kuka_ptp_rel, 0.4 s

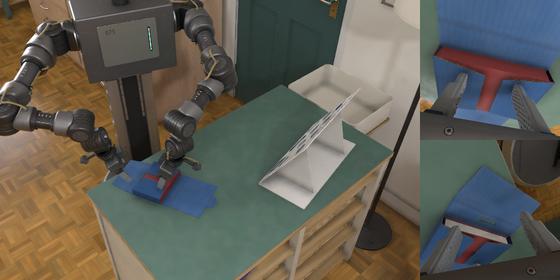R joints 82 35 -97 109 -63 2 70, 452 -135 846, -11 35 -93, -99 -7 9, 80. L joints 86 2 -107 66 -65 21 23, 529 -4 825, -24 -24 -94, 72 -70 0, 62. Torso joints 718. Base. Camera 1565 -201 1972, -69 25 -68, 35 94 -1

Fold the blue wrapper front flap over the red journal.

R: PTP_REL {A1 3.19, A2 -6.73, A3 -6.86, A4 8.84, A5 -7.10, A6 -11.08, A7 46.05}
L: PTP_REL {A1 -0.81, A2 -0.14, A3 -0.40, A4 -0.48, A5 0.58, A6 -0.41, A7 -0.32}
SET_torso({t1 4.0})
